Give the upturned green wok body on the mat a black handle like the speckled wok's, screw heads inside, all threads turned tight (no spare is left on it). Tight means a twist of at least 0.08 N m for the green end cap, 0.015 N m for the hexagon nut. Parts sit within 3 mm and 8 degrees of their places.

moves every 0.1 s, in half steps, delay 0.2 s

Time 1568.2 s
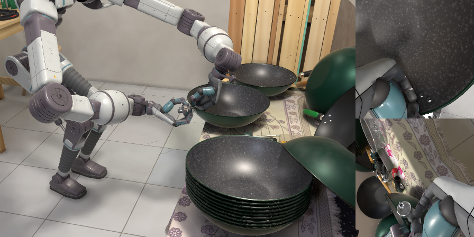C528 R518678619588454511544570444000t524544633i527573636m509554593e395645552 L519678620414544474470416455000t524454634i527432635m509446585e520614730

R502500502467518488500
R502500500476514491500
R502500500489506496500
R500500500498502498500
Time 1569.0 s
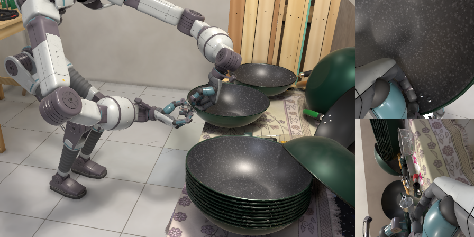C528 R518678619586449511540551424000t524544633i527573636m509554593e399650558 L519678620414544474470416455000t524454634i527432635m509446585e520614730

Rt500504500i500495500
Rt500504500i500499500
Rt500501499i500498499
Rt501503498i501496497m500500498
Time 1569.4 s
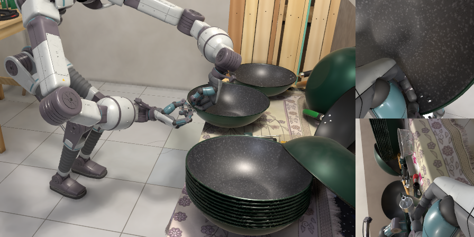C528 R518678619586450511540551424000t524547634i527570636m509554593e399650558 L519678620414544474470416455000t524454634i527432635m509446585e520614730

Rt501505497i501493496m500499496
Rt501506497
R500500500507496503500m500500496
R500500502522490508500m500500496
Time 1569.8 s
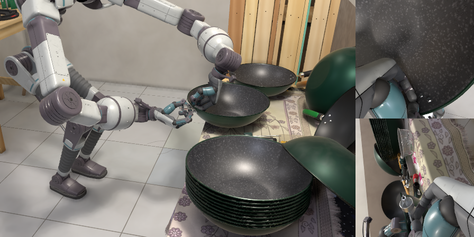C528 R518678619586450511540551424000t524547633i527570636m509554589e399650558 L519678620414544474470416455000t524454634i527432635m509446585e520614730

R498498502531486510500m500500496e487478476
R498498500533484510500m500500496
R498498500533482510500
R498498500533482512500m500500496
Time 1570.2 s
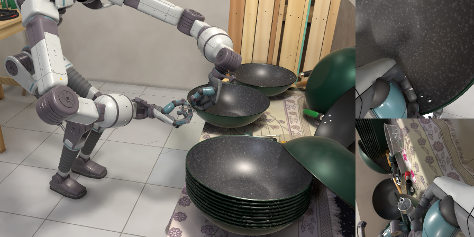C528 R518678619588453510543569442000t524547633i527570636m509554584e396646554 L519678620414544474470416455000t524454634i527432635m509446585e520614730

R498498500533484512500
R498498500533484512500m500500497
R498498500533482512500m500501498
R498498500533482512500
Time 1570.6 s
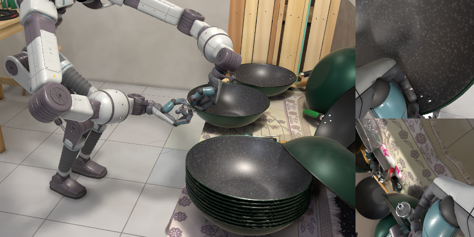C528 R518678619590458509543584467000t524547633i527570636m509554581e392641548 L519678620414544474470416455000t524454634i527432635m509446585e520614730

R498498500526486509500
Rm500501499
Rt500504497i501494497
R500500500t500505497
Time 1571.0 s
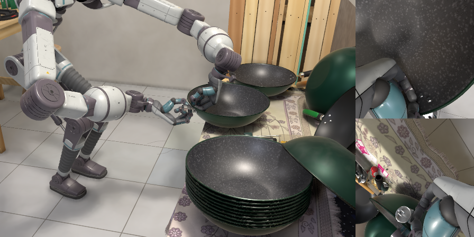C528 R518678619591460510541590484000t524548633i527570636m509555579e389637544 L519678620414544474470416455000t524454634i527432635m509446585e520614730

Rt500504497
Rt500502499i500497499
Rt500500501i500500501
Rt500499500i500501500
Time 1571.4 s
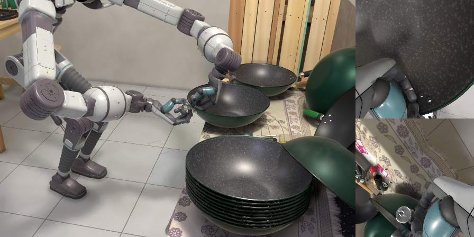C528 R518678619591460510541590484000t524547633i527570636m509556579e389637544 L519678620414544474470416455000t524454634i527432635m509446585e520614730

hold
Rt500498500i500502500
Rt500498500i500502500
Rt500497500i499503500m500499506
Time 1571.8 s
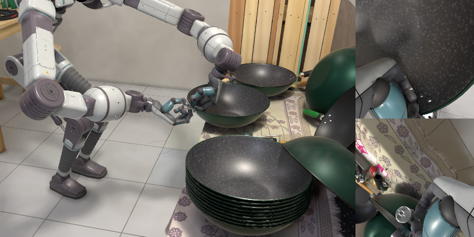C528 R518678619591460510541590484000t524546633i527571636m509556579e389637544 L519678620414544474470416455000t524454634i527432635m509446585e520614730

Rm500498509
Rm500498509
Rm500500507
R500500500493504497500i500499499m500501505e509502502
R500502498478510494500
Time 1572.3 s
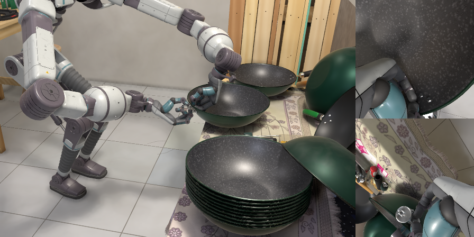C528 R518678619591460510541590484000t524544633i527574636m509554588e389637544 L519678620414544474470416455000t524454634i527432635m509446585e520614730

R500502498469514490500m499500502
R500502500467516488500
R500504500467518488500m500500501
R500502500467518488500m500500501
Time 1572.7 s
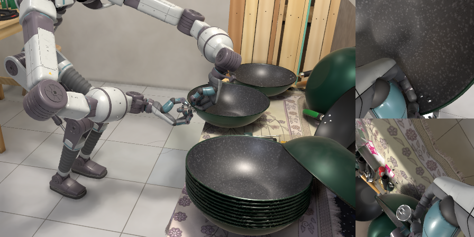C528 R518678619590458510543584466000t524543633i527573635m509554592e392641547 L519678620414544474470416455000t524454634i527432635m509446585e520614730

R500502500467518488500
R502500502467516488500e524522528
R504500499467516488500
R504500499467518488500
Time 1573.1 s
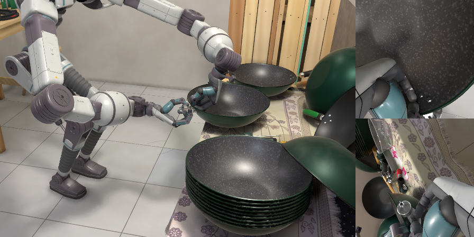C528 R518678619587453511543566438000t524543633i527573635m508554593e396646553 L519678620414544474470416455000t524454634i527432635m509446585e520614730

R502502500476514491500
R500500502489506496500
hold
R500500500
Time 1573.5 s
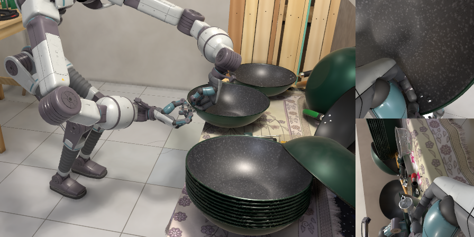C528 R518678619586450512540551424000t524543633i527573635m508554593e399650558 L519678620414544474470416455000t524454634i527432635m509446585e520614730

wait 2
Rt500502500i500498500
Rt500505500i500495500
hold
Rt500504500i500495500
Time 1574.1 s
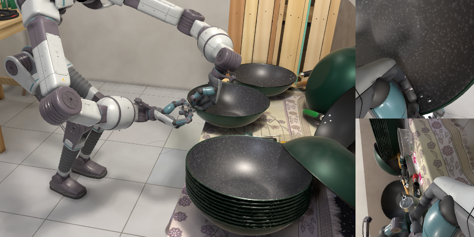C528 R518678619586450511540551424000t524546633i527571636m508554593e399650558 L519678620414544474470416455000t524454634i527432635m509446585e520614730

Rt500499499i500499499
Rt501502498i501497498m500500499
Rt501504497i501495497m500500496
Rt501506497i501493496
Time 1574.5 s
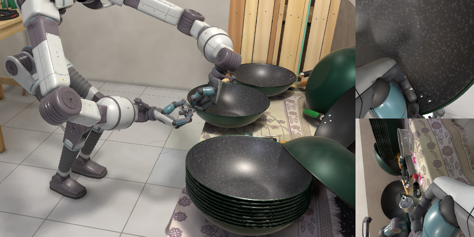C528 R518678619586450512540551424000t524547633i527570636m508554593e399650558 L519678620414544474470416455000t524454634i527432635m509446585e520614730

R500500500502500500500m500500496
R500500502513494504500m500500496
R498498502526488509500m500500496
R498498500533484512500m500500496e484476473
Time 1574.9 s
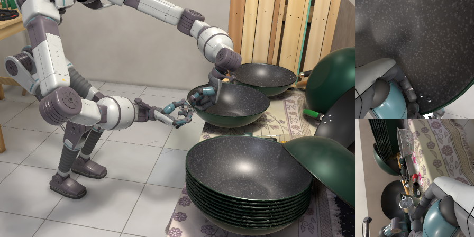C528 R518678619586450511541554427000t524547633i527570636m508554588e399649557 L519678620414544474470416455000t524454634i527432635m509446585e520614730

R498498502535482511500m500500496 L500500500
R498498502533482512500
R498498500533484512500m500500496
R498498500533484512500
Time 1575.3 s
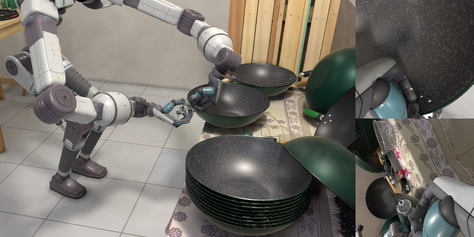C528 R518678619589455509544576451000t524547633i527570636m509554583e395644551 L519678620414544474470416455000t524454634i527432635m509446585e520614730

R498498500533482510500
R498498500533482510500m500501498
R498498500531484510500e486470472
R498498500518490507500
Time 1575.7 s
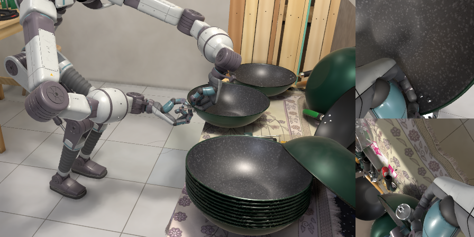C528 R518678619590458509543587474000t524547633i527570636m509555580e390639546 L519678620414544474470416455000t524454634i527432635m509446585e520614730

R500500500507496503500
R500500500
hold
Rt500504498i501495498
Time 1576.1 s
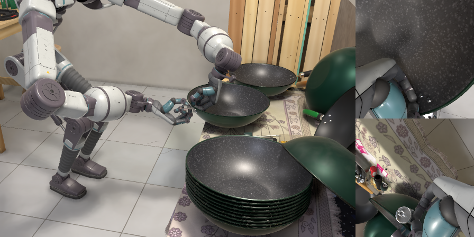C528 R518678619591460510541590484000t524547633i527570636m509555579e389637544 L519678620414544474470416455000t524454634i527432635m509446585e520614730

Rt500501499i500498499
Rt500499500i500501500
hold
Rt500498500i500502500
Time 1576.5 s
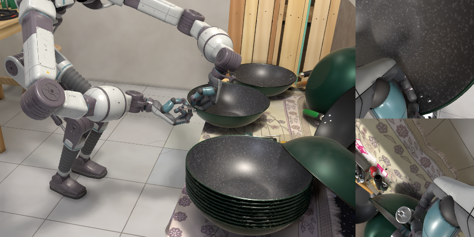C528 R518678619591460510541590484000t524547633i527570636m509555579e389637544 L519678620414544474470416455000t524454634i527432635m509446585e520614730

Rt500497500i500503500m500499503
Rm500500507
Rm500501509
R500500500498500500500m500500508
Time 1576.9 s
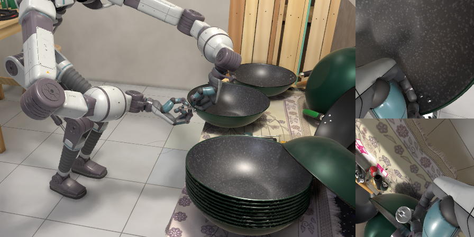C528 R518678619591460510541590484000t524544633i527573636m509555583e389637544 L519678620414544474470416455000t524454634i527432635m509446585e520614730

R500502498485506497500m500500507
R500502498472514491500m500499505
R498502500467516488500
R498502500467516488500
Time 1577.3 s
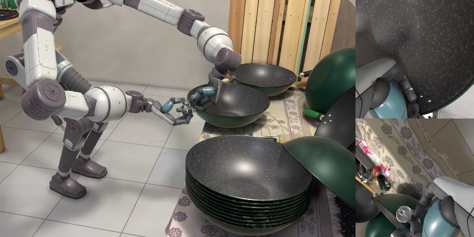C528 R518678619591459510542586472000t524544633i527573636m509555591e391639545 L519678620414544474470416455000t524454634i527432635m509446585e520614730

R500504500467518488500
R502502500467518488500
R502502500467518488500e524522528
R502502500467518488500
